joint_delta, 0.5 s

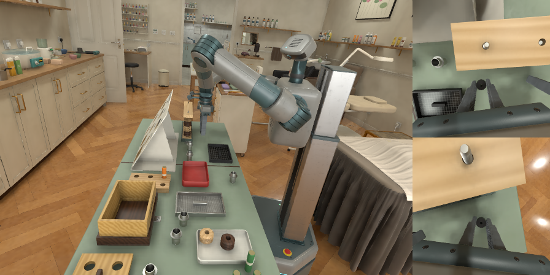R joints 98 40 -101 119 -88 82 -94, 519 -173 27, -1 0 -100, -14 -99 0, 28. L joints 122 9 -125 114 113 -54 107, 486 -1 54, 0 0 -100, 33 -94 0, 28. Torso joints 538. Base. Camera 276 1200 580, 14 -90 -42, -98 -19 9

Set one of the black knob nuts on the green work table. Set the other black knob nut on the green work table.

R490501495501486492502492 L466488476507444533498494 B500500500
